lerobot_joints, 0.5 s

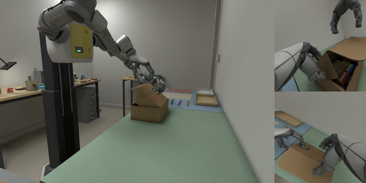R joints 86 46 -101 126 35 -66 120, 574 -8 243, -3 21 -98, 100 3 -2, 79, tips 11 4 134, 25 99 136, 6 99 135, -12 99 131. L joints 31 54 -63 98 -1 3 80, 621 131 131, 15 -60 -78, -76 44 -48, 52, tips 13 -17 134, 25 -85 135, 7 -85 135, -11 -85 131. Torso joints 808. Base. Camera 890 -942 344, -35 92 -19, 93 36 0
{"right_j1.pos": 85.5, "right_j2.pos": 46.0, "right_j3.pos": -100.5, "right_j4.pos": 126.3, "right_j5.pos": 35.0, "right_j6.pos": -65.6, "right_j7.pos": 119.9, "right_grip.pos": 76, "right_thumb_x.pos": 10.9, "right_thumb_y.pos": 3.6, "right_thumb_z.pos": 134.2, "right_index_x.pos": 24.9, "right_index_y.pos": 98.7, "right_index_z.pos": 135.6, "right_middle_x.pos": 6.4, "right_middle_y.pos": 99.1, "right_middle_z.pos": 135.2, "right_ring_x.pos": -11.6, "right_ring_y.pos": 99.1, "right_ring_z.pos": 131.3, "left_j1.pos": 30.9, "left_j2.pos": 54.0, "left_j3.pos": -63.2, "left_j4.pos": 97.5, "left_j5.pos": -0.7, "left_j6.pos": 2.7, "left_j7.pos": 79.8, "left_grip.pos": 50, "left_thumb_x.pos": 13.1, "left_thumb_y.pos": -16.9, "left_thumb_z.pos": 133.7, "left_index_x.pos": 24.7, "left_index_y.pos": -84.9, "left_index_z.pos": 135.2, "left_middle_x.pos": 6.8, "left_middle_y.pos": -85.0, "left_middle_z.pos": 135.1, "left_ring_x.pos": -11.4, "left_ring_y.pos": -85.0, "left_ring_z.pos": 131.4, "t1.pos": 807.5, "forward.pos": 0.0, "left.pos": 0.0, "turn_left.pos": 0.0}

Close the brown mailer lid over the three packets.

{"right_j1.pos": 85.5, "right_j2.pos": 35.9, "right_j3.pos": -102.6, "right_j4.pos": 119.9, "right_j5.pos": 38.0, "right_j6.pos": -69.6, "right_j7.pos": 122.2, "right_grip.pos": 77, "right_thumb_x.pos": 11.1, "right_thumb_y.pos": 3.6, "right_thumb_z.pos": 134.3, "right_index_x.pos": 24.9, "right_index_y.pos": 98.8, "right_index_z.pos": 135.6, "right_middle_x.pos": 6.4, "right_middle_y.pos": 99.2, "right_middle_z.pos": 135.2, "right_ring_x.pos": -11.6, "right_ring_y.pos": 98.8, "right_ring_z.pos": 131.2, "left_j1.pos": 30.9, "left_j2.pos": 54.0, "left_j3.pos": -63.3, "left_j4.pos": 97.6, "left_j5.pos": -0.7, "left_j6.pos": 2.6, "left_j7.pos": 79.8, "left_grip.pos": 49, "left_thumb_x.pos": 12.9, "left_thumb_y.pos": -17.2, "left_thumb_z.pos": 133.8, "left_index_x.pos": 24.2, "left_index_y.pos": -82.1, "left_index_z.pos": 135.0, "left_middle_x.pos": 6.8, "left_middle_y.pos": -84.1, "left_middle_z.pos": 135.1, "left_ring_x.pos": -11.4, "left_ring_y.pos": -85.1, "left_ring_z.pos": 131.4, "t1.pos": 807.4, "forward.pos": 0.0, "left.pos": 0.1, "turn_left.pos": 0.0}
